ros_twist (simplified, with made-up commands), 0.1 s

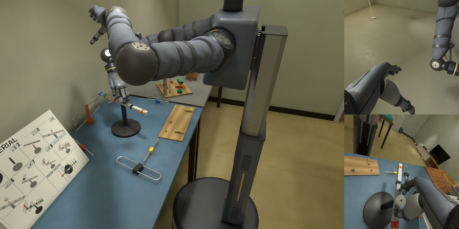R 524 65 189, 0 -1 -100, -75 66 0, 45, tips 15 17 124, 24 77 125, 6 77 125, -10 40 66, -21 39 60. L 548 166 545, 79 -11 -61, -26 84 -48, 96, tips 15 12 123, 21 -106 124, 4 -106 125, -13 -107 122, -28 -104 102. Camera -51 993 792, 27 -79 -55, -95 -32 0

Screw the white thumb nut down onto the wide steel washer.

right_twist: {linear: {x: -0.003, y: 0.000, z: -0.003}, angular: {x: 0.00, y: 0.01, z: 0.18}}
right_gripper: {position: 0.036}
right_thumb: {thumb_x: 0.000, thumb_y: 0.010, thumb_z: 0.000}
right_index: {index_x: 0.000, index_y: -0.010, index_z: 0.000}
right_middle: {middle_x: 0.000, middle_y: -0.010, middle_z: 0.000}
right_ring: {ring_x: 0.000, ring_y: 0.000, ring_z: 0.000}
right_little: {little_x: 0.000, little_y: 0.000, little_z: 0.000}
left_twist: {linear: {x: 0.000, y: 0.000, z: 0.000}, angular: {x: 0.00, y: 0.00, z: 0.00}}
left_gripper: {position: 0.096}
left_thumb: {thumb_x: 0.000, thumb_y: 0.000, thumb_z: 0.000}
left_index: {index_x: 0.000, index_y: 0.000, index_z: 0.000}
left_middle: {middle_x: 0.000, middle_y: 0.000, middle_z: 0.000}
left_ring: {ring_x: 0.000, ring_y: 0.000, ring_z: 0.000}
left_little: {little_x: 0.000, little_y: 0.000, little_z: 0.000}
